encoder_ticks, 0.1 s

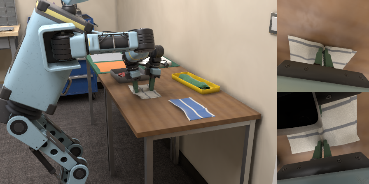R joints 121 8 -113 100 -100 68 -85, 450 13 795, 13 0 -99, 0 -100 0, 7. L joints 102 8 -85 68 -99 91 60, 537 13 797, -13 -1 -99, 0 -100 1, 6. Torso joints 386. Base. Camera -32 -1584 1381, 28 90 -34, 95 -30 -1
3427,2138,761,3186,916,2817,1082,7,3211,2135,1086,2826,919,3078,2734,6,386,0,0,2048

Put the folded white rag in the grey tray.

3440,2144,770,3197,927,2827,1081,8,3223,2137,1091,2833,927,3094,2739,1,386,0,0,2048
